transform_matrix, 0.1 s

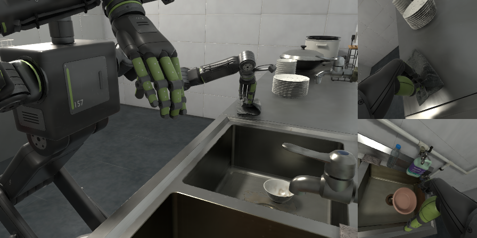R 460 -207 1109, 0 0 -100, 91 -42 0, 96, tips 15 -12 123, 21 106 124, 4 106 125, -13 107 122, -28 104 102. L 422 659 860, 0 -3 -100, 10 -99 3, 0, tips 16 -40 125, 21 -54 126, 3 -51 126, -12 -47 122, -28 -49 109. Camera 702 -600 1248, -43 83 -35, 89 45 -1
right matrix: 0.424 0.906 0.002 0.460 0.906 -0.424 0.002 -0.207 0.003 0.001 -1.000 1.109; gripper: 0.096; thumb: 0.015 -0.012 0.123; index: 0.021 0.106 0.124; middle: 0.004 0.106 0.125; ring: -0.013 0.107 0.122; little: -0.028 0.104 0.102
left matrix: 0.995 0.099 0.000 0.422 0.099 -0.995 -0.028 0.659 -0.003 0.027 -1.000 0.860; gripper: 0.000; thumb: 0.016 -0.040 0.125; index: 0.021 -0.054 0.126; middle: 0.003 -0.051 0.126; ring: -0.012 -0.047 0.122; little: -0.028 -0.049 0.109

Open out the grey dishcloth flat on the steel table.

right matrix: 0.424 0.905 0.002 0.460 0.905 -0.424 0.002 -0.207 0.003 0.001 -1.000 1.109
left matrix: 0.995 0.103 -0.001 0.421 0.103 -0.995 -0.019 0.657 -0.003 0.018 -1.000 0.859; thumb: 0.021 -0.083 0.099; index: 0.019 -0.029 0.113; middle: 0.005 -0.038 0.118; ring: -0.012 -0.048 0.122
